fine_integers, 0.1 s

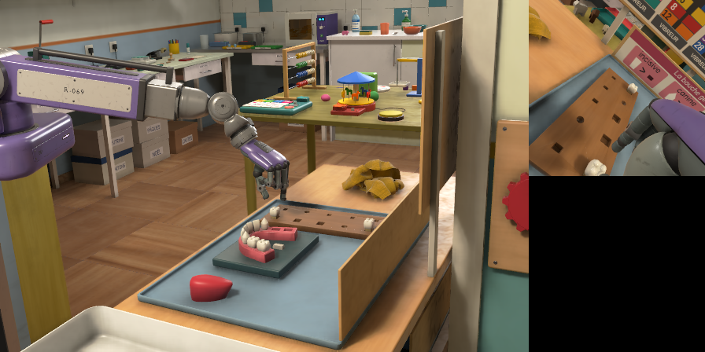R 680 -8 75, 0 0 -100, 93 -37 0, 12, tips 15 26 122, 15 70 123, 6 36 87, -8 31 78, -18 32 70. Base. Camera 786 -1348 539, -9 95 -30, 100 8 -5
68041,-785,7529,25975,17624,-44,1214,1533,2593,12234,1507,6982,12307,635,3632,8662,-841,3122,7840,-1798,3225,7002,0,0,0

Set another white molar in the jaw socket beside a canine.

67993,-786,7488,25976,17626,31,1209,1460,2646,12238,1508,6999,12301,646,3636,8633,-823,3138,7740,-1774,3249,7054,12,-9,0
